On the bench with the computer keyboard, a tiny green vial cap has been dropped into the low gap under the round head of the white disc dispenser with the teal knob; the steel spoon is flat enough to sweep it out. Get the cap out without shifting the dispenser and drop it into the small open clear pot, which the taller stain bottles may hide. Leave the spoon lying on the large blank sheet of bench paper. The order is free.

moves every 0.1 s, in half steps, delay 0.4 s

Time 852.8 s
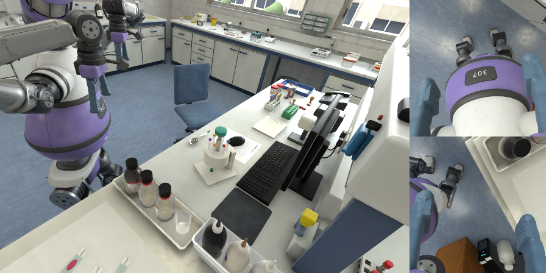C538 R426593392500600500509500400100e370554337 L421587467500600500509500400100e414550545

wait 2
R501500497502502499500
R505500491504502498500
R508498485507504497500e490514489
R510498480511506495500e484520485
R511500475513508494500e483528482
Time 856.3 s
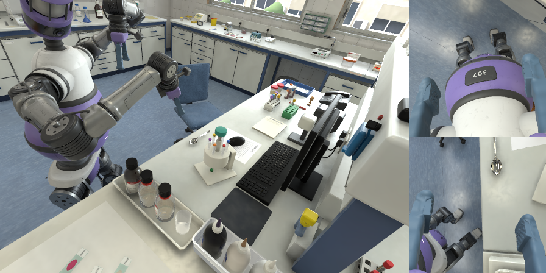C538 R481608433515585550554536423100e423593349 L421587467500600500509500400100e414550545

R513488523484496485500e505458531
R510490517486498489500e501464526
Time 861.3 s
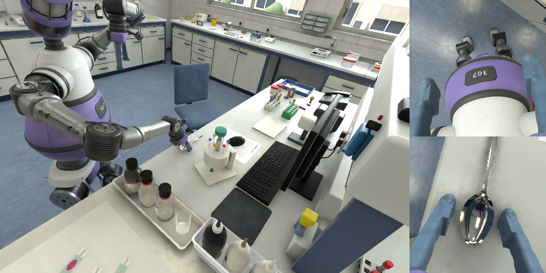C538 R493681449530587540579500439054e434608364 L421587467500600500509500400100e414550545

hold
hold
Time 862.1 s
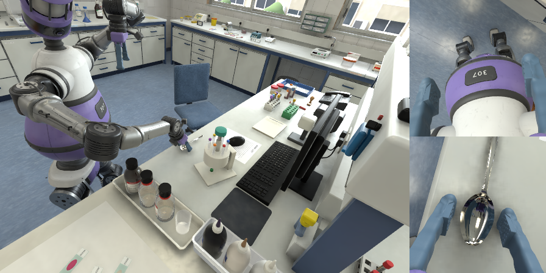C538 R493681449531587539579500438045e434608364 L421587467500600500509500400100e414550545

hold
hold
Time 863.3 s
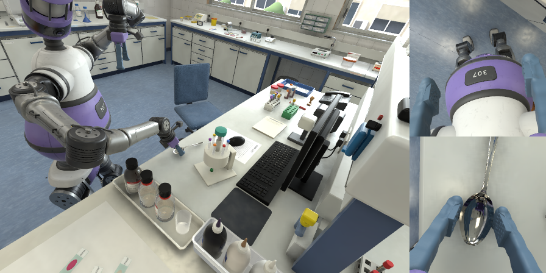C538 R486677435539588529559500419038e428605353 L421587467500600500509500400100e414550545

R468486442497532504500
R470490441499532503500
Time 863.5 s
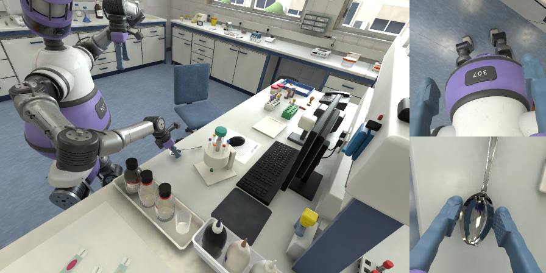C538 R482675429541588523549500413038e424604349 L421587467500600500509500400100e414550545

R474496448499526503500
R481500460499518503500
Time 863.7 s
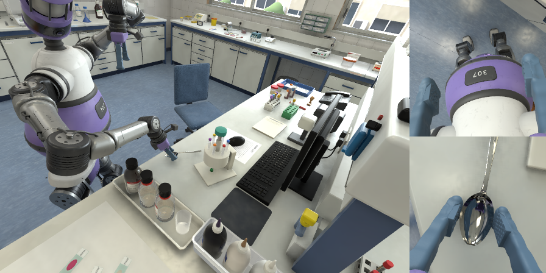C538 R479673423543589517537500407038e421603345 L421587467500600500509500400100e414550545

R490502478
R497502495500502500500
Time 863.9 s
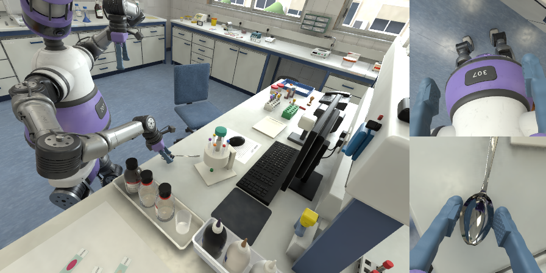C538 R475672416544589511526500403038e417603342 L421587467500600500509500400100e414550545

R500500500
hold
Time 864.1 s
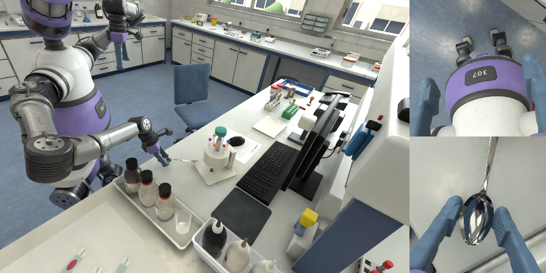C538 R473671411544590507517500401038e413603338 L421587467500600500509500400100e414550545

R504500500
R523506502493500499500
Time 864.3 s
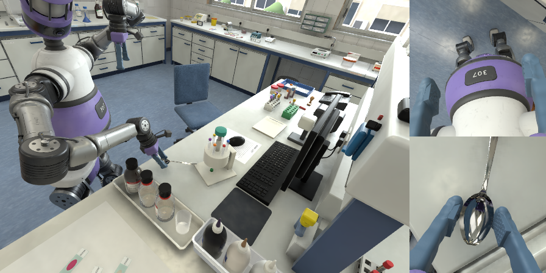C538 R472672409543590506514500401038e411603337 L421587467500600500509500400100e414550545

R544510508488500497500e541494532
R555512510486500498500
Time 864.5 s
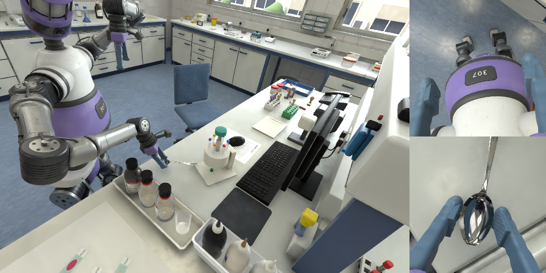C538 R472672409544590506514500401038e411603337 L421587467500600500509500400100e414550545

R559512508484498499500
R552510507488498497500
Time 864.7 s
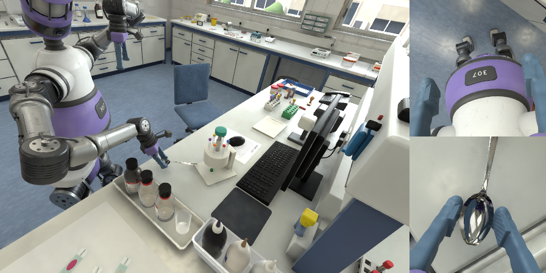C538 R473672409544590506514499401038e411603337 L421587467500600500509500400100e414550545

R545508508
R542506505497500499500
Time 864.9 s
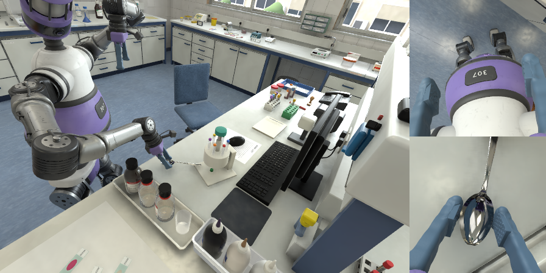C538 R479673410545589501514494401038e416603341 L421587467500600500509500400100e414550545

R538502500
R522500490500504500500
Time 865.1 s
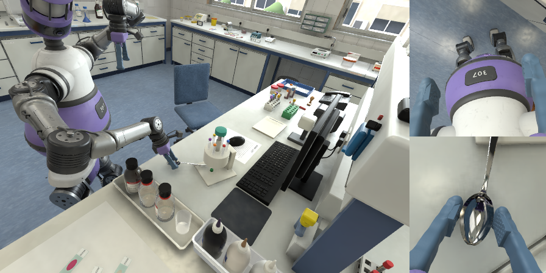C538 R485675411545589496515488402038e421602346 L421587467500600500509500400100e414550545

R508500483502508499500
R503500483501518497500
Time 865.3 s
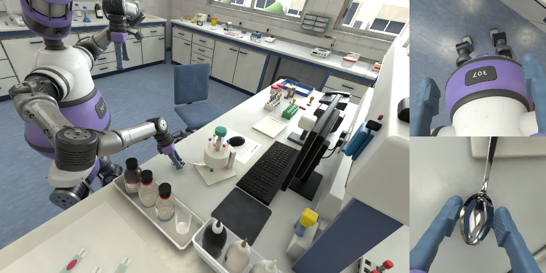C538 R490676412545589495515486402038e424603349 L421587467500600500509500400100e414550545

R505500491499528498500
R505500497500532500500
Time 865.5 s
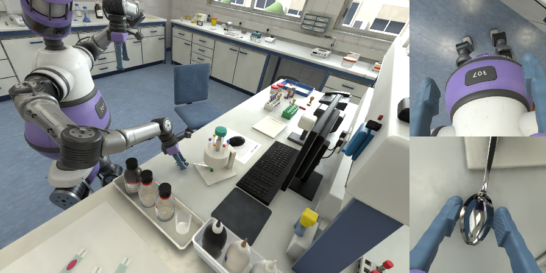C538 R494676411545589494515486402038e426603351 L421587467500600500509500400100e414550545

R505500497500534500500
R505500496500534500500
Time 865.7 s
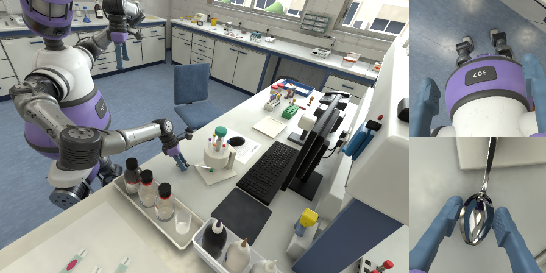C538 R494676409545589492510487401038e425603351 L421587467500600500509500400100e414550545

R504500494500534500500
R504500494500534500500
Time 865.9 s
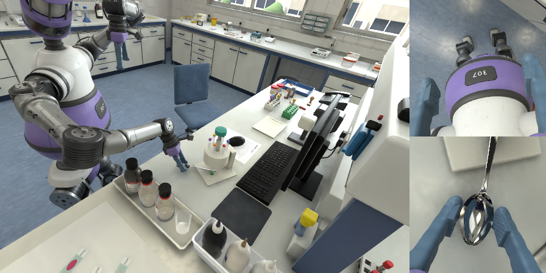C538 R495676409544589487498486401038e426604352 L421587467500600500509500400100e414550545

R504500494500534500500
R504498494500534500500
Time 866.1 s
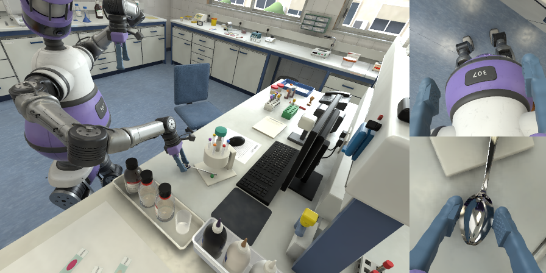C538 R496676408542589481485486402038e428604354 L421587467500600500509500400100e414550545

R504498494500534500500
R504500494500534500500e517496527
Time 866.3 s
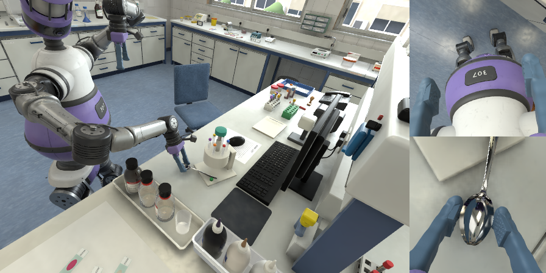C538 R496676407539589476472487405038e430605357 L421587467500600500509500400100e414550545

R502498495498534501500
R497490495500530500500
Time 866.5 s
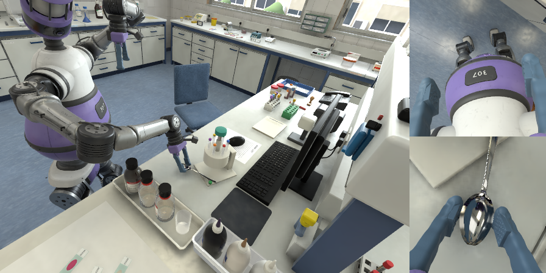C538 R496676407536589471460487409038e432605359 L421587467500600500509500400100e414550545

R490482498500522500500
R484474499500512500500
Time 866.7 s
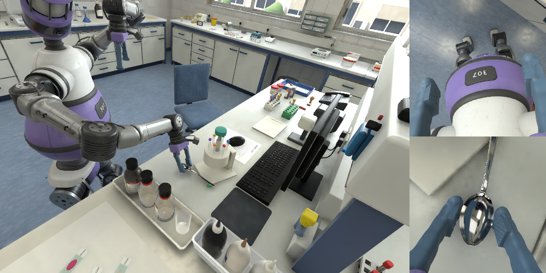C538 R497676406531589467448487415038e433606361 L421587467500600500509500400100e414550545

R484470503500504500500
R490480502
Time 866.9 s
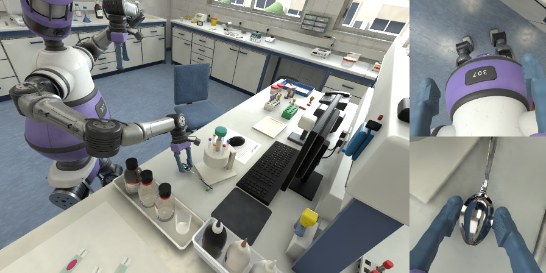C538 R497675405527589463438486423038e435605364 L421587467500600500509500400100e414550545

hold
hold
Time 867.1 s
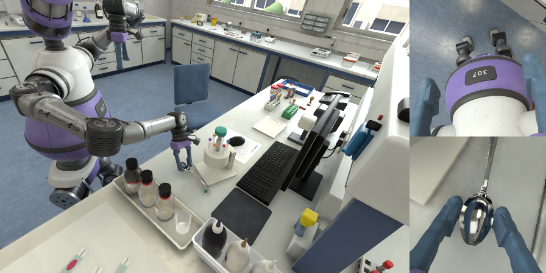C538 R496673405524589461432486427038e435604365 L421587467500600500509500400100e414550545

hold
R481478487
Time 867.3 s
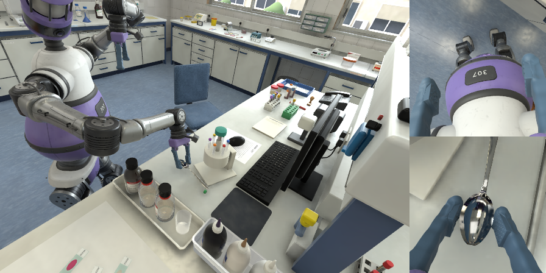C538 R494670406524589461432487428038e435603364 L421587467500600500509500400100e414550545

R461454474
R451436461501496497500
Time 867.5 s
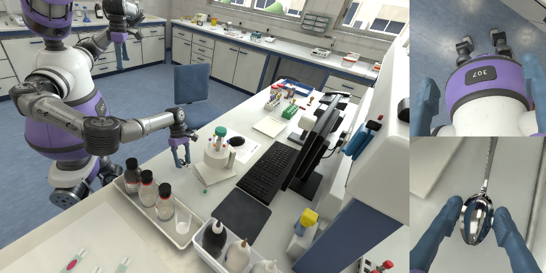C538 R494670406524589461432486428038e435603364 L421587467500600500509500400100e414550545

R449430451499492498500
R450426446498490496500
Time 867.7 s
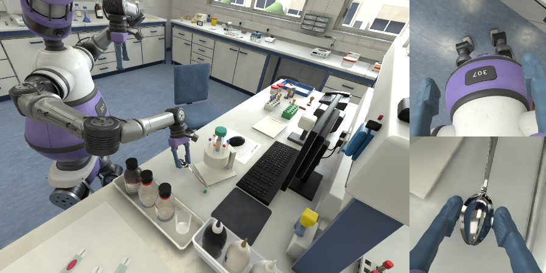C538 R493669405523589461432486428038e435603364 L421587467500600500509500400100e414550545

R452426445498490496500
R452426445498490496500
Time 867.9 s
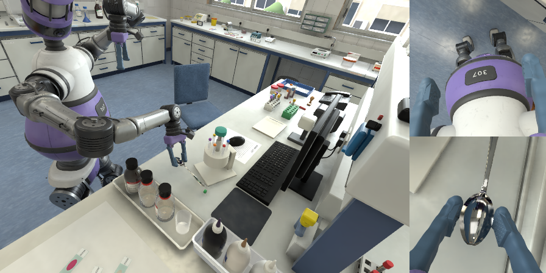C538 R488663402525589461432487428038e432600359 L421587467500600500509500400100e414550545

R451426443500488496500
R452428439500490496500
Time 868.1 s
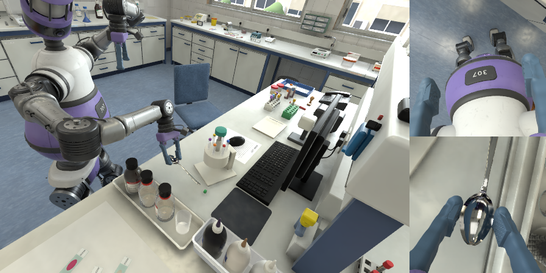C538 R483655396527588462435488425038e426597352 L421587467500600500509500400100e414550545

R451432437498492496500
R449438433
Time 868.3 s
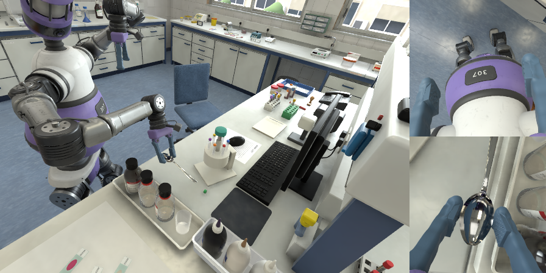C538 R477647390531588463438489422038e419594344 L421587467500600500509500400100e414550545

R446446430
R443462425
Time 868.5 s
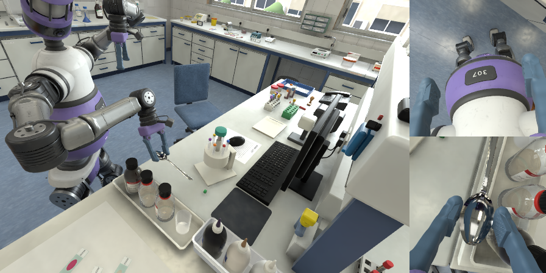C538 R472639383534587465441491420038e411593338 L421587467500600500509500400100e414550545

R440484422
R439516427
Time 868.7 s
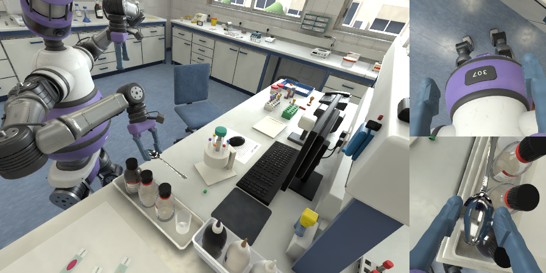C538 R466631376537586465443491418038e402592332 L421587467500600500509500400100e414550545

R442546432
R447568443
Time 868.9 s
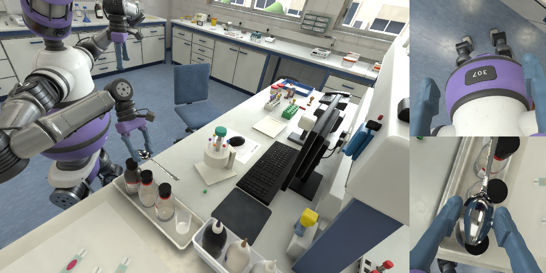C538 R460626368537586465443491418038e393594327 L421587467500600500509500400100e414550545

R454580453500500500500
R458586462e415528507
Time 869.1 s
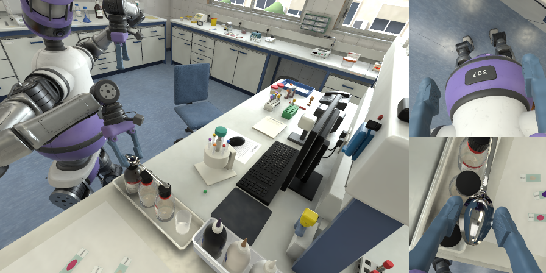C538 R453625360537586465443491418038e382597324 L421587467500600500509500400100e414550545

R461590468e423524509
R465590472
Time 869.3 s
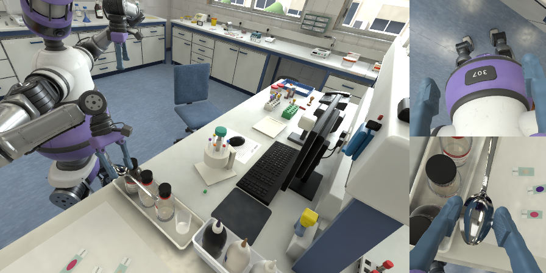C538 R447632352536586465443491418038e370602321 L421587467500600500509500400100e414550545

R467588476
R474574481
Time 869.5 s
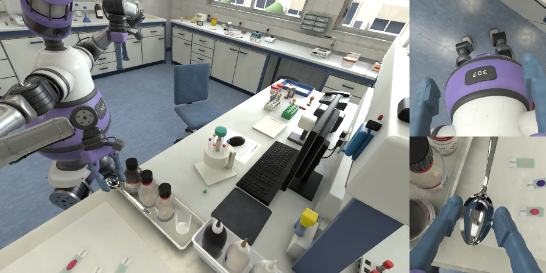C538 R442641347536586465443491418038e360605321 L421587467500600500509500400100e414550545

R481560487499500498500e472504506
R487546491
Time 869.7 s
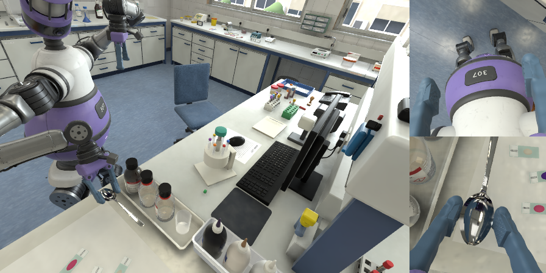C538 R438651344536586465443491418038e351608322 L421587467500600500509500400100e414549545

R491534495
R495518498
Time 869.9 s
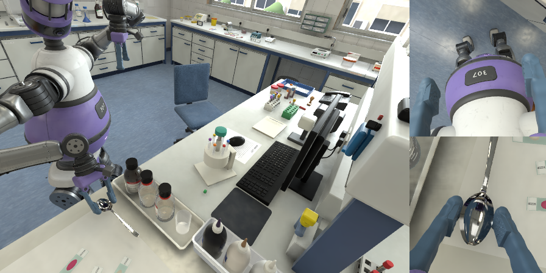C538 R434661342536586465443491418038e345608323 L421587467500600500509500400100e414550545

R499504498500500500514
R500500500
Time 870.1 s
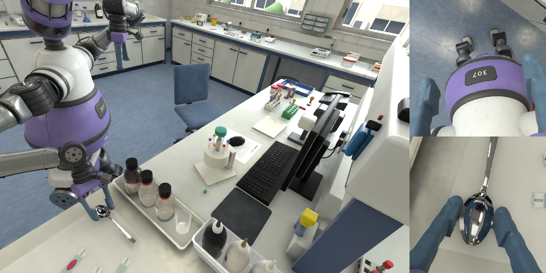C538 R432667340537586465443491418038e341608324 L421587467500600500509500400100e414550545

hold
hold
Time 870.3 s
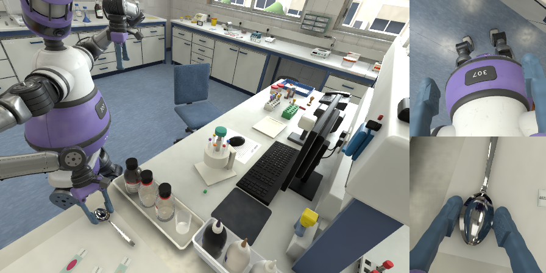C538 R432670340537586465443491418038e341608324 L421587467500600500509500400100e414550545

hold
hold
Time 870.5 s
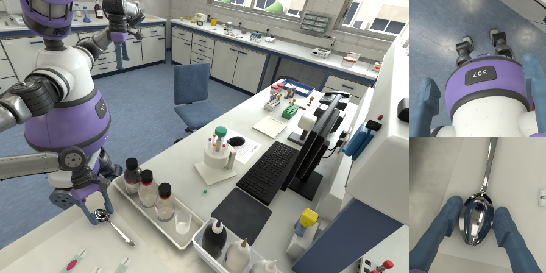C538 R432670340537586465443491418038e341608324 L421587467500600500509500400100e414550545

hold
hold
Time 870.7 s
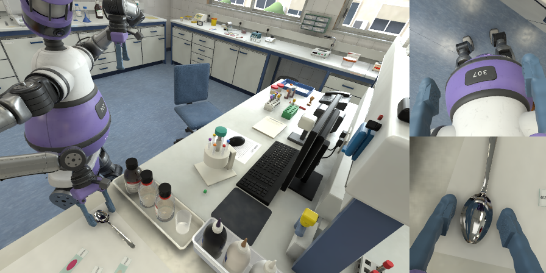C538 R432670340537586465443491418052e341608324 L421587467500600500509500400100e414550545

R516478488499500498500
R536454477496500495500
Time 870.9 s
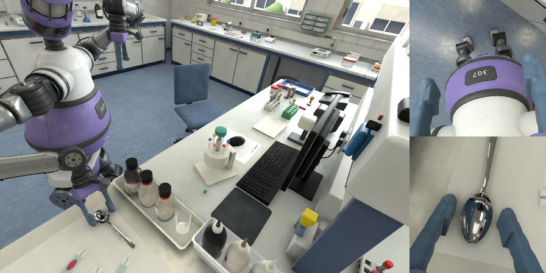C538 R432670340537586465443491418052e341608324 L421587467500600500509500400100e414550545

R553444467496500495500
R567442460497500495497e542500491
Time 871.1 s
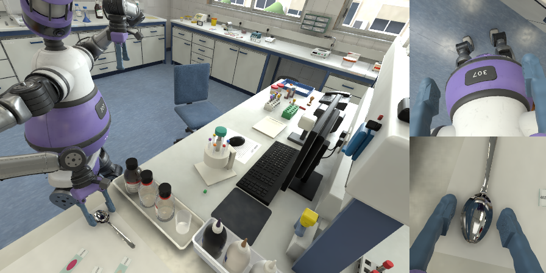C538 R432670340537586465443491418052e341608324 L421587467500600500509500400100e414550545

R574442459497502495500e553500491
R574442461500502496493e560494492
